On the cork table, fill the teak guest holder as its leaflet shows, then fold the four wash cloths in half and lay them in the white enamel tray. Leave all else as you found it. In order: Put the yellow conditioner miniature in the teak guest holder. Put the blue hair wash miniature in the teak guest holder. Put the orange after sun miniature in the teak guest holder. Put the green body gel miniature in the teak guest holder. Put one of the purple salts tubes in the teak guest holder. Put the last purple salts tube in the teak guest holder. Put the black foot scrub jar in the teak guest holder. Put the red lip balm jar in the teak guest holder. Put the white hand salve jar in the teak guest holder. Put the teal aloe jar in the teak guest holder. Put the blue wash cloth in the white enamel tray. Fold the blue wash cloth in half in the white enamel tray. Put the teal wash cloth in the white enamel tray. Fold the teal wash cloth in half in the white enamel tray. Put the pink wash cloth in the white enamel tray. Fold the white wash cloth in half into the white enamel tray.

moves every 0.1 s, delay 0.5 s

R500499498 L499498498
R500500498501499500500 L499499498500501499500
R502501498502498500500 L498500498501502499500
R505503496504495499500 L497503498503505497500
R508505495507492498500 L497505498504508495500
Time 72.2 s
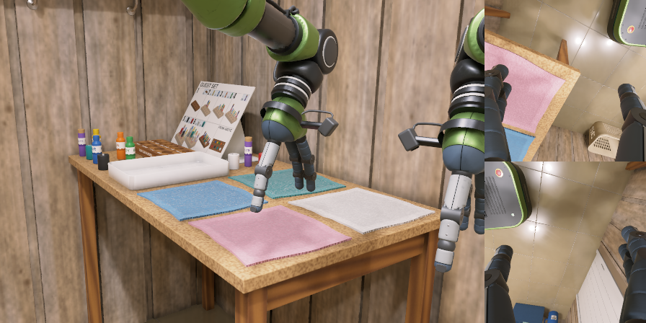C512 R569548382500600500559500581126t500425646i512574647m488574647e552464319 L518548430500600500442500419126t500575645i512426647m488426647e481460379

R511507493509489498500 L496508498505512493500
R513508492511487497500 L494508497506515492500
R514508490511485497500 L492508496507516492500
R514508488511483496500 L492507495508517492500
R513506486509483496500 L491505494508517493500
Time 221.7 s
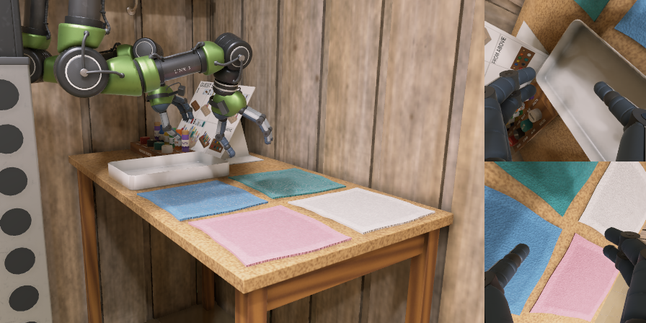C512 R503549535545589506586459469091t500447645i512554647m488554647e417503488 L453546592546578543477557421070t500544645i512457646m488457646e346502585

R488500502504518510500t500509500i500493500m500493500 L487504456484485507500t500501500i500498500
R487500503504518511500t500502500i500499500m500499500 L486503455485486508500
R487499503504518512500t500499500i500500499m500500499 L484501455485486509500t500502500m500499500
R487499503504518512500t500496500i500501500m500501500 L482500454485487510500
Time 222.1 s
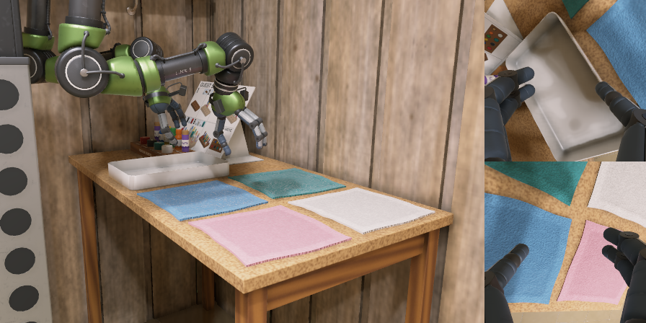C512 R500550534536593500580470448090t500446645i512553647m488553647e417503489 L451548578536586537494541409073t500546645i512456646m488455646e348502587

R487498504503517512500t500498500i500499500m500499500 L481499455485488511500i500499500m500498500
R488499503503515510500 L483499460487489510500m500499500
R490499503503512509500 L486499467489491509500
R492499502502508506500 L490500477492494506500
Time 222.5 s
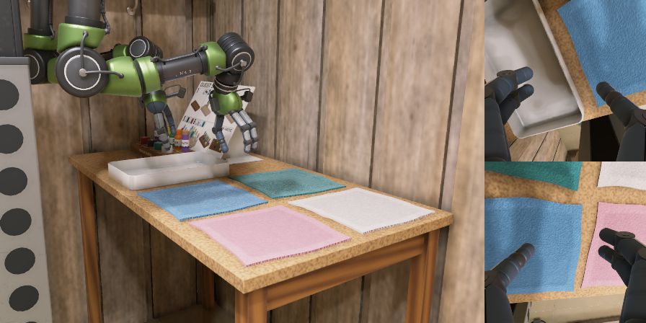C512 R496550535523597498569482429078t500453645i512548647m488548647e416503489 L447550562522594525510523403076t500547645i512454646m488454646e351503589

R495499501501505504500 L493500485495496504500
R497499501 L496499493
L498499497
hold
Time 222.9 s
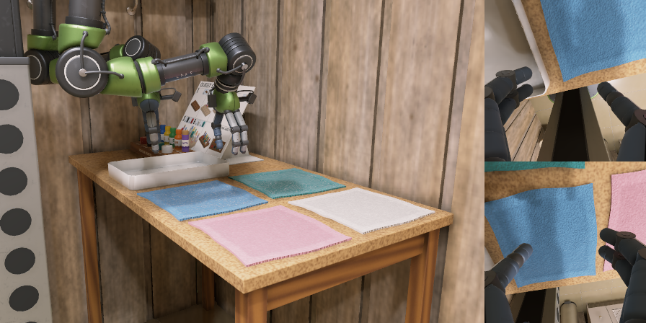C512 R490550536506600498551495414081t500451645i512549647m488549647e416503489 L441550544506599508525506403079t500548645i512453646m488453646e354503589

hold
hold
hold
R499499499
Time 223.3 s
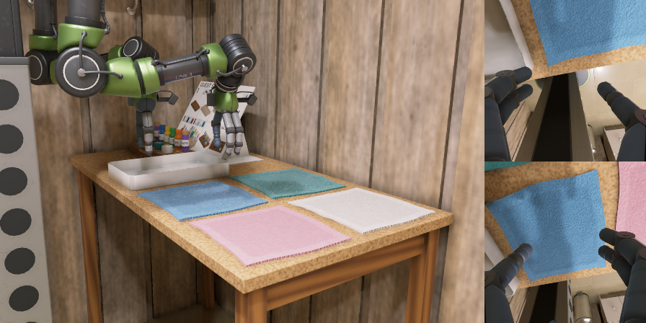C512 R488550537500600500544500410081t500451645i512548647m488548647e416503490 L438550537500600501531501405079t500549645i512453646m488453646e355503589

R498499499 L499500501
hold
L499500500
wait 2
B501498505
L499500500 B505492519
B510486537
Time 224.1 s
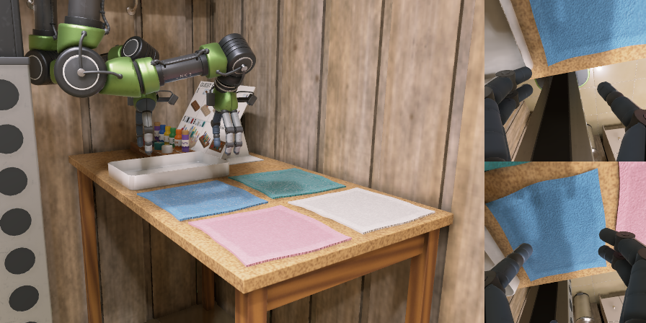C512 R488550537500600500544500410081t500451645i512548647m488548647e416503489 L438550537500600501531501405079t500549645i512453646m488453646e355503589

B513481550
B513481550
B510484540
B506491522
hold
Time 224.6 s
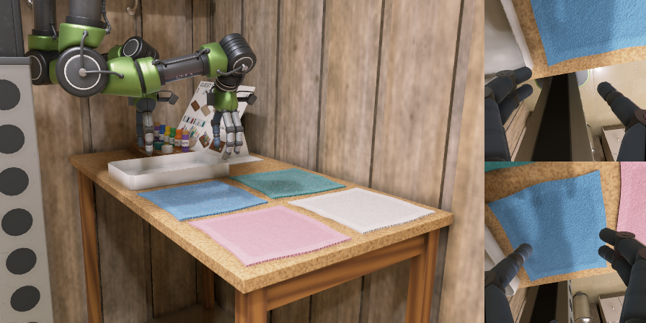C512 R488549539500600500546500411081t500451645i512548647m488548647e418503490 L439550538500600501533500406079t500549645i512453646m488453646e355503588

hold
hold
hold
hold
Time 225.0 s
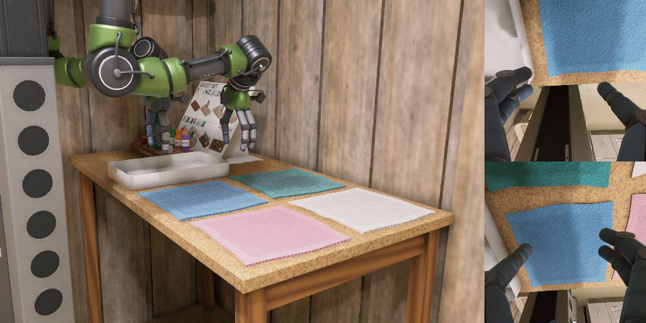C512 R495550549500600500557500418081t500451645i512548647m488548647e432503492 L446550542500600501545501411079t500549645i512453646m488453646e355503581

hold
hold
hold
hold
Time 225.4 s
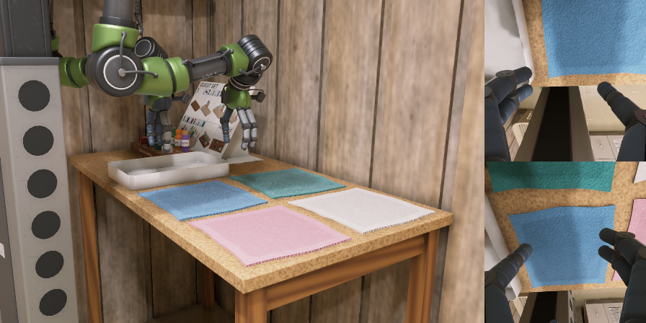C512 R495549551500600500559500419081t500451645i512548647m488548647e433503492 L446550543500600501547500412079t500549645i512453646m488453646e355503581

R497501500t500502500i500498500m500498500 L499501498t500499500i500501500m500501500
R497504499t500504500i500497500m500497500 L501504496500499500500
R496509498t500514499i500490500m500490500 L505509492500498500500t500495500i500504500m500504500
R495513498t500505500i500495500m500495500 L507513489500497500500t500496500
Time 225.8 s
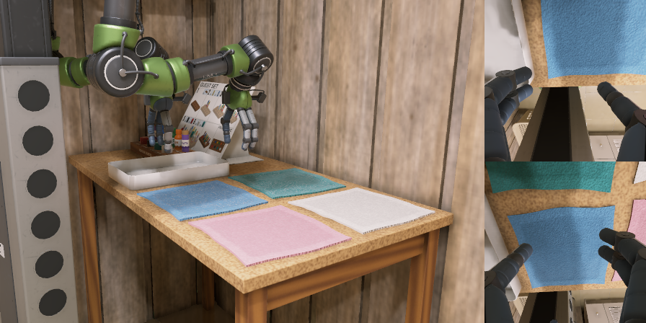C512 R496550551500600500559500419081t500451645i512548647m488548647e433503492 L447550543500600501547501412079t500549645i512453646m488453646e356503581

R493516498t500506500i500494500m500494500 L509516485500497500500
R492519498t500508499i500492499m500492499 L510518482500496500500t500493500i500506500m500506500
R491520497499500499500t500502500i500499500m500499500 L511520481500496500500t500499500i500501500m500501500
R492521497t500506500i500495500m500495500 L511521481500495500500t500495500i500504500m500504500
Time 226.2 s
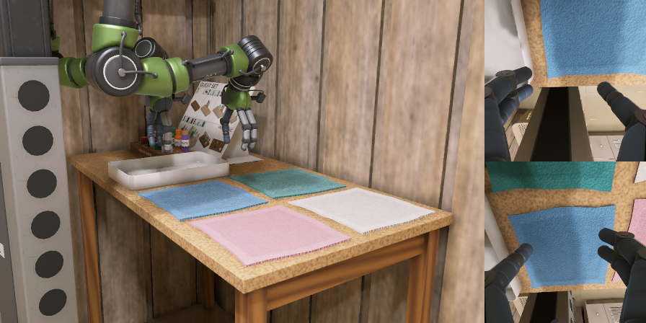C512 R495550551500600500559500419078t500452645i512547647m488547647e433503492 L447551542500600501547501412078t500548645i512453646m488453646e356503580

R492521497t500499501i500499501m500499501 L512521482500495500500i500503500m500503500
R492521498500501500500t500501500i500496500m500496500 L511521482500495500500t500495500i500505500m500505500
R492523498t500504500i500497500m500497500 L510523485500496499500t500495500i500505500m500505500
R493525499t500502500i500497500m500497500 L508525487500497499500t500495500i500505500m500505500
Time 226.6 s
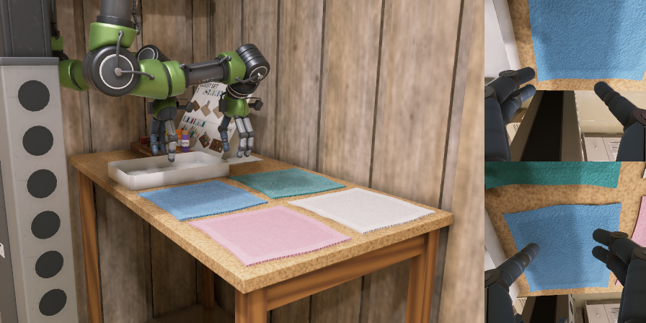C512 R493556551500600500559500419061t500462645i512539646m488539646e431502491 L450556538499600501551501414069t500543645i512457646m488457646e360504580

R494527499500500499500t500505499i500497499m500497499 L506527490t500499500i500501500m500501500
R496528499t500500501i500499500m500499500 L503527493500499500500t500496500i500503500m500503500
R497525499t500499500i500499500m500499500 L502524496t500498500i500503500m500503500
R498520499 L500520498t500496499
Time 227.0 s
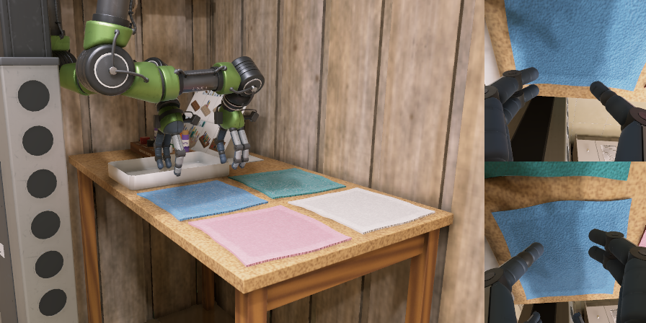C512 R491564549501600499559499419054t500464645i512536647m488536647e429502489 L455564531499600501556502417060t500539645i512461646m488461646e366504578

R499514500 L499515499t500499500
R499509500 L499509499t500501500
L499504500
Lt500501500
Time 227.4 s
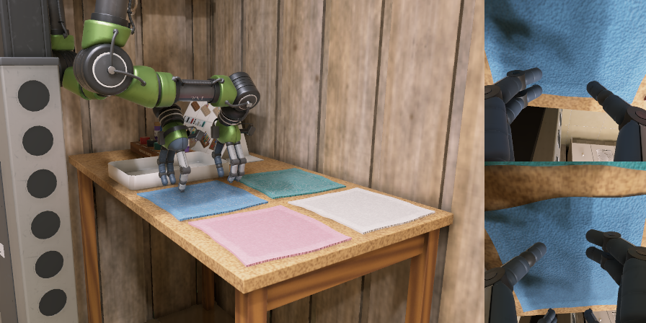C512 R489573549501600499558498419047t500468645i512532646m488532646e428501488 L458573527499600501558502419053t500535645i512465646m488465646e370504576

hold
hold
L500500500
R500501500 L500501500
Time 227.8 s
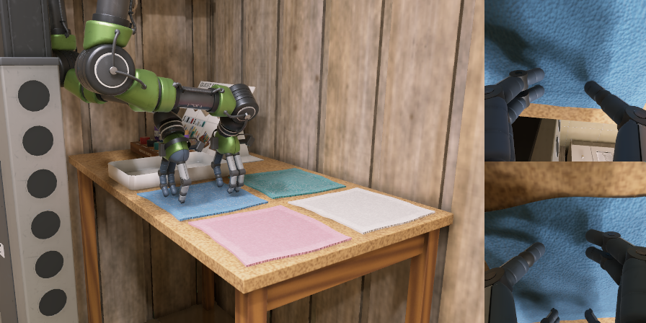C512 R489579549501600499558498419049t500466645i512532646m488532646e429502489 L458579527499600501558502419048t500532645i512467646m488467647e372504575

R500502500 L500502500
R500503500 L499503500
R499503500 L499503500
L499503500
R499502500 L499503500
